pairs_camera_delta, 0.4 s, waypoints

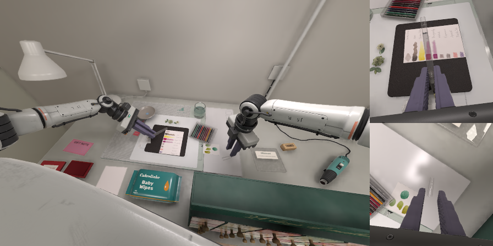R 206 122 597, 0 66 75, 28 72 -64, 25. L -167 59 697, 67 54 52, -9 75 -66, 11. Base. Head 21 49. Camera 612, 0 -66 -75

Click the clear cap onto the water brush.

R: position x=+1 y=+39 z=+46 rotation rx=+0.4 ry=-0.8 rz=-0.9 grip=-1 | L: position x=+18 y=+9 z=-14 rotation rx=+0.0 ry=+0.0 rz=+0.0 grip=-4 | base forward=+0 left=+0 turn_left=+0.0 | head pan=-0.1 tilt=+0.0
